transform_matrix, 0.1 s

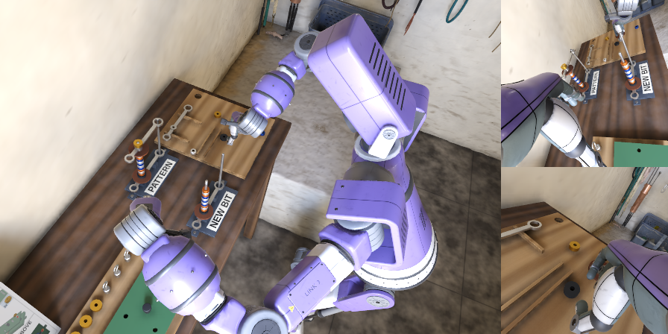R 482 -215 47, 24 7 -97, 28 -96 0, 22, tips 16 21 107, 17 73 108, 6 43 74, -10 40 66. L 479 326 267, 0 0 -100, -47 88 0, 96, tips 15 12 123, 21 -106 124, 4 -106 125, -13 -107 122. Base. Camera 214 745 1156, 11 -61 -78, -93 -34 13
right matrix: 0.928 0.281 0.243 0.482 0.272 -0.960 0.070 -0.215 0.253 0.001 -0.968 0.047; gripper: 0.022; thumb: 0.016 0.021 0.107; index: 0.017 0.073 0.108; middle: 0.006 0.043 0.074; ring: -0.010 0.040 0.066
left matrix: -0.881 -0.472 0.001 0.479 -0.472 0.881 0.002 0.326 -0.002 0.001 -1.000 0.267; gripper: 0.096; thumb: 0.015 0.012 0.123; index: 0.021 -0.106 0.124; middle: 0.004 -0.106 0.125; ring: -0.013 -0.107 0.122
base: 0.000 0.000 0.000

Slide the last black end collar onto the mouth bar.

right matrix: 0.939 0.232 0.254 0.484 0.224 -0.973 0.062 -0.226 0.262 -0.002 -0.965 0.036; gripper: 0.023; thumb: 0.016 0.020 0.107
left matrix: -0.881 -0.472 0.001 0.478 -0.472 0.881 0.002 0.326 -0.002 0.001 -1.000 0.267
